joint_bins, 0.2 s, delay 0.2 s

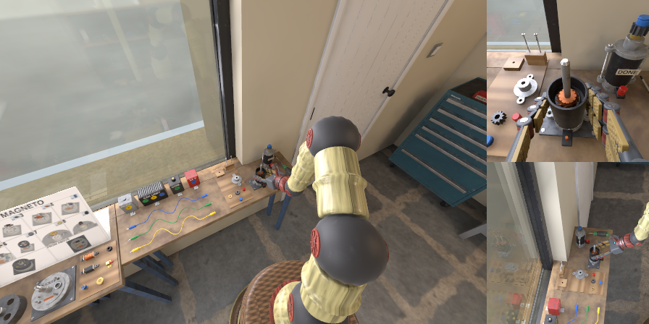R joints 21 21 48 99 134 46 10, 652 -80 86, 77 26 -58, 32 -95 0, 58. Torso joints 279. Camera 53 171 947, 63 -16 -76, -24 -97 0

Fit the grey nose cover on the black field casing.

128 128 128 128 128 128 128 144 128
